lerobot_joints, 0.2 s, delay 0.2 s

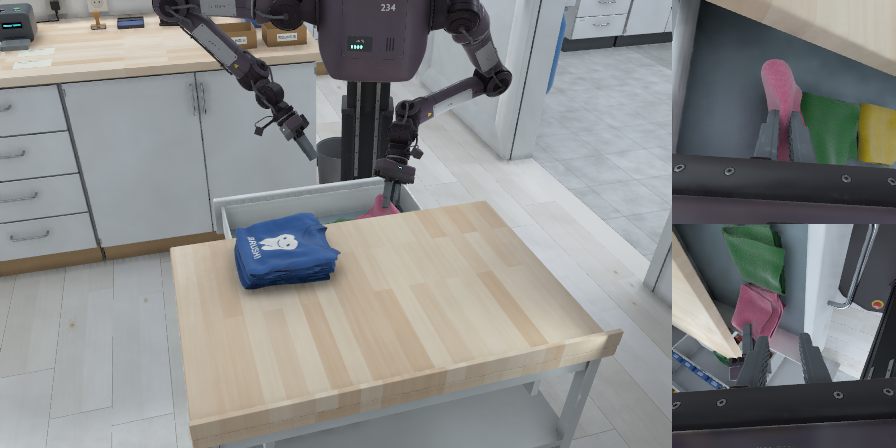R joints -10 96 -89 142 25 -5 -41, 134 -161 859, 32 60 -73, -79 -26 -56, 30. L joints -32 31 -59 118 50 -30 -138, 246 62 768, 64 -16 -75, 28 -87 42, 9. Torso joints 763. Base. Camera 1731 -52 1713, -82 -2 -56, -3 100 2
{"right_j1.pos": -9.7, "right_j2.pos": 95.6, "right_j3.pos": -88.6, "right_j4.pos": 141.9, "right_j5.pos": 25.4, "right_j6.pos": -4.5, "right_j7.pos": -41.4, "right_grip.pos": 27, "left_j1.pos": -31.9, "left_j2.pos": 31.4, "left_j3.pos": -59.2, "left_j4.pos": 118.4, "left_j5.pos": 49.5, "left_j6.pos": -29.8, "left_j7.pos": -138.4, "left_grip.pos": 8, "t1.pos": 762.8, "forward.pos": 0.0, "left.pos": 0.0, "turn_left.pos": 0.0}

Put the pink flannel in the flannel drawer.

{"right_j1.pos": -9.7, "right_j2.pos": 95.6, "right_j3.pos": -88.6, "right_j4.pos": 141.8, "right_j5.pos": 25.4, "right_j6.pos": -4.5, "right_j7.pos": -41.4, "right_grip.pos": 27, "left_j1.pos": -31.2, "left_j2.pos": 25.8, "left_j3.pos": -60.1, "left_j4.pos": 115.7, "left_j5.pos": 59.4, "left_j6.pos": -34.5, "left_j7.pos": -152.1, "left_grip.pos": 4, "t1.pos": 762.8, "forward.pos": 0.0, "left.pos": 0.0, "turn_left.pos": 0.0}
